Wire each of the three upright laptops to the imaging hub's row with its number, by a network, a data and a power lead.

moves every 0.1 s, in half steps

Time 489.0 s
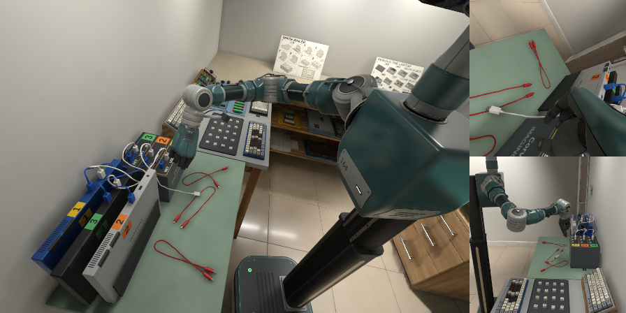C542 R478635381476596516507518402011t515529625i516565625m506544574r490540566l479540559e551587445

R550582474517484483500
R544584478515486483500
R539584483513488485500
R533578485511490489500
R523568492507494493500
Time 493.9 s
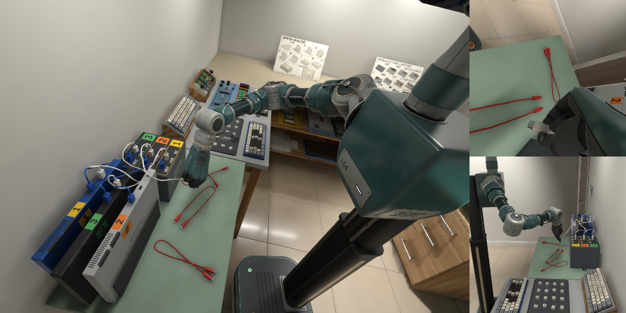C542 R485643371462592512514518403002t515535624i516560625m506545563r490543556l478542551e555593444

R488402455485506533500e505476516
R482402453487506533500
R480406449487506535500
R478408446489508535500
R471416444489510535500
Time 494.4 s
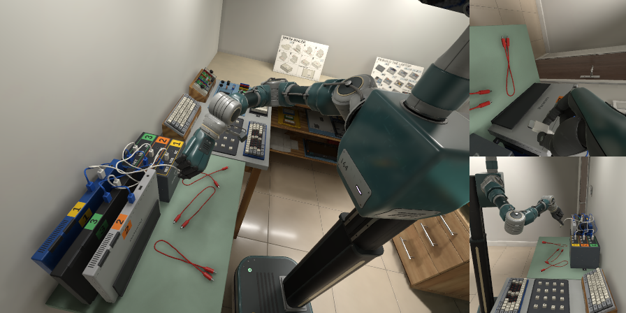C542 R479618358436577505503510401002t515535624i516560625m506545563r490543556l478542551e553591445

R465426445491510537500
R458442447493510537500
R452454452493512537500
R446472458495512537500
R445488464497510534500
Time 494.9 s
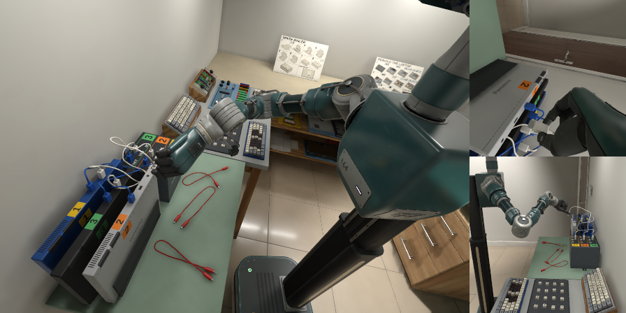C542 R465605346415553509491503400002t515535624i516560625m506545563r490543556l478542551e546600434

R446504474496508528500
R451514484498506520500
R471512492499502512500
R492504497
R502498500500500502500
